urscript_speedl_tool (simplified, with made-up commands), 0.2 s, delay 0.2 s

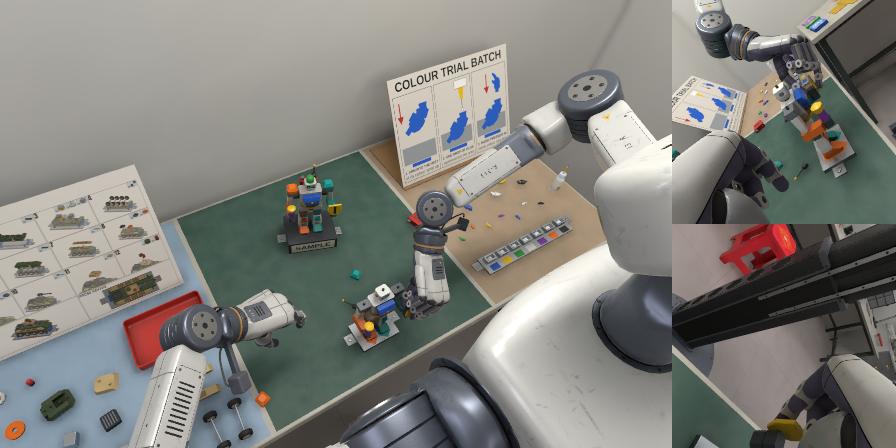R 199 842 437, -42 89 -19, 43 1 -90, 8, tips 13 28 124, 16 58 125, 7 45 63, -10 43 56, -22 42 51. L -52 807 365, 21 97 15, -79 26 -56, 25, tips 14 -19 124, 15 -75 125, 6 -43 74, -10 -40 66, -21 -39 59. Base. Camera 960, 4 79 61, 100 -5 0

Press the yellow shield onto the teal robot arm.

right: speedl(in_tool([-0.010, -0.003, -0.018, 0.02, -0.01, -0.04]), a=5)
right: rq_move(255)
right: set_thumb([-0.007, -0.010, 0.002])
right: set_index([-0.005, 0.007, 0.006])
right: set_middle([0.000, 0.000, 0.000])
right: set_ring([0.000, 0.000, 0.000])
right: set_little([0.000, 0.000, 0.000])
left: speedl(in_tool([0.000, 0.000, 0.000, 0.00, 0.00, 0.00]), a=5)
left: rq_move(188)
left: set_thumb([0.000, 0.000, 0.000])
left: set_index([0.000, 0.000, 0.000])
left: set_middle([0.000, 0.000, 0.000])
left: set_ring([0.000, 0.000, 0.000])
left: set_little([0.000, 0.000, 0.000])
set_base([0.000, 0.000, 0.00])
